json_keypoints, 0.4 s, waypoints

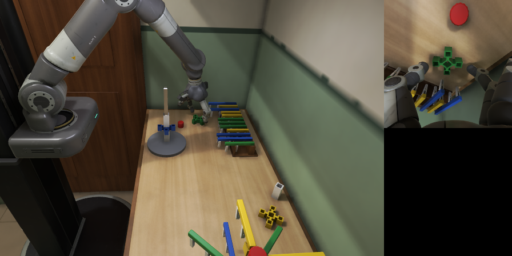R 586 284 60, 15 9 -98, -54 84 0, 85, tips 0 -55 176, 30 123 159, 0 53 178, -30 125 157. Base. Camera 473 -698 675, 7 81 -58, 100 -6 4
{"arm": {"points": [568.6, 272.5, 178.6, 614.4, 239.6, 60.4, 557.6, 327.9, 60.4], "thumb": [0.0, -55.2, 176.1], "index": [30.3, 122.8, 158.8], "middle": [0.0, 53.0, 178.2], "ring": [-30.3, 124.6, 156.9]}, "base": [0.0, 0.0, 0.000]}

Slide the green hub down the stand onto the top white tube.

{"arm": {"points": [569.9, 271.6, 156.4, 615.9, 239.1, 38.0, 559.6, 328.1, 38.6], "thumb": [0.0, -55.7, 176.1], "index": [30.3, 124.9, 156.8], "middle": [0.0, 53.3, 178.2]}}
